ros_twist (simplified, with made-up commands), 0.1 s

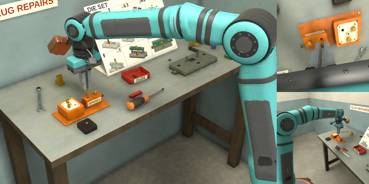R 688 329 99, -1 0 -100, -14 99 0, 8. Base. Camera -375 789 801, 71 -46 -54, -54 -84 0

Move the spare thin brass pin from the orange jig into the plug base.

twist: {linear: {x: -0.050, y: 0.140, z: 0.005}, angular: {x: 0.00, y: 0.00, z: 0.00}}
gripper: {position: 0.000}
cmd_vel: {linear: {x: 0.000, y: 0.000}, angular: {z: 0.00}}
